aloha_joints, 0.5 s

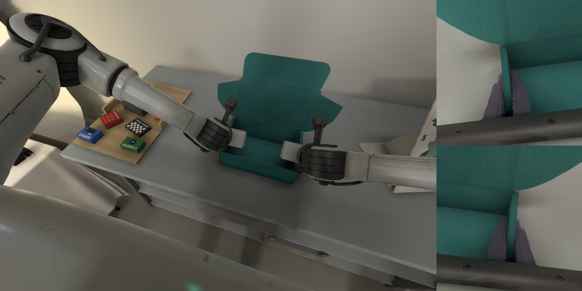R joints 87 34 -113 114 -150 71 102, 544 -131 22, 69 -2 -73, -3 -100 0, 9. L joints 96 26 -123 112 -146 65 109, 549 100 23, 69 -2 -73, -2 -100 1, 10. Torso joints 342. Base. Head 17 52. Camera 142 22 484, 59 18 -79, 29 -96 0
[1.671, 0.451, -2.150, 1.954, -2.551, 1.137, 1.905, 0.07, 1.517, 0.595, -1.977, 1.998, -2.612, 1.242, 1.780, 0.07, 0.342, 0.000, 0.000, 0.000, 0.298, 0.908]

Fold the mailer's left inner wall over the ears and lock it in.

[1.669, 0.453, -2.151, 1.954, -2.553, 1.135, 1.905, 0.19, 1.514, 0.592, -1.977, 1.995, -2.613, 1.242, 1.782, 0.19, 0.343, 0.000, 0.000, 0.000, 0.296, 0.907]
